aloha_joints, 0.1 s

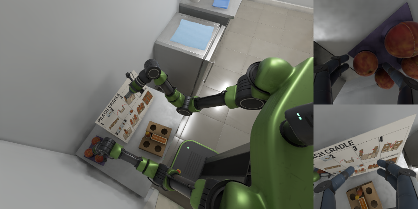R joints -8 34 117 36 -105 127, 633 -82 298, 43 2 -90, -21 -97 -12, 51, tips 0 -35 145, 12 34 146, -12 33 146. L joints 2 24 87 -18 -71 -128, 701 248 44, 23 -21 -95, 67 74 0, 77, tips 0 48 145, 12 -46 146, -12 -47 147. Torso joints 621. Base. Camera 275 226 1036, 23 -37 -90, -89 -46 -4
[0.041, 0.413, 1.511, -0.314, -1.234, -2.235, 0.61, 0.000, 0.048, 0.145, 0.012, -0.046, 0.146, -0.012, -0.047, 0.147, -0.148, 0.592, 2.035, 0.621, -1.830, 2.217, 0.41, 0.000, -0.035, 0.145, 0.012, 0.034, 0.146, -0.012, 0.033, 0.146, 0.621, 0.000, 0.000, 0.000]

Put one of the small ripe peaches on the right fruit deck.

[0.040, 0.410, 1.505, -0.317, -1.223, -2.230, 0.62, 0.000, 0.048, 0.145, 0.012, -0.047, 0.146, -0.012, -0.047, 0.147, -0.148, 0.591, 2.036, 0.621, -1.831, 2.217, 0.41, 0.000, -0.035, 0.145, 0.012, 0.034, 0.146, -0.012, 0.033, 0.146, 0.621, 0.000, 0.000, 0.000]
